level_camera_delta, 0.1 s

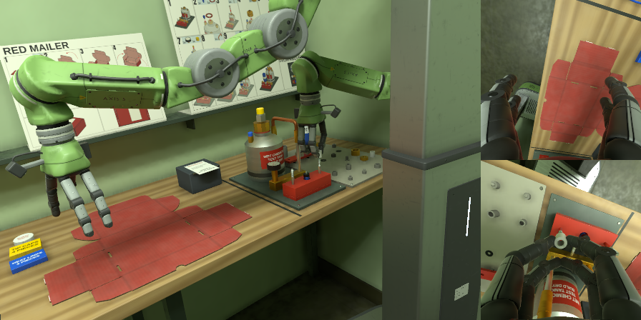R 185 345 1052, 0 100 0, -58 0 -82, 11, tips 19 -13 146, 18 14 146, -18 5 143, -18 -6 143. L -345 279 619, 0 100 0, -74 0 68, 126, tips 18 74 147, 18 -74 147, -18 -74 147, -18 74 147. Base. Camera 458, -4 31 95, 99 12 0

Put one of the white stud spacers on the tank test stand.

R500501500500500500489t500513494i500481492m500490495r500509496 L500500500 B500500500
